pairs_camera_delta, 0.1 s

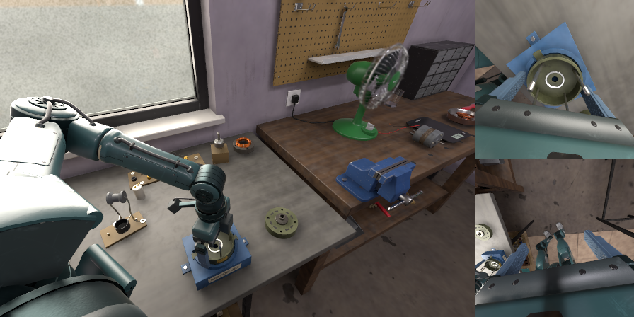R 395 171 179, 0 79 62, 57 51 -65, 110. L -58 215 550, 0 79 61, 32 -58 75, 110. Base. Camera 577, 0 -79 -61

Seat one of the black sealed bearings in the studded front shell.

R: position x=+0 y=+0 z=+0 | L: position x=+0 y=-22 z=-17 | base forward=+0 left=+0 turn_left=+0.0
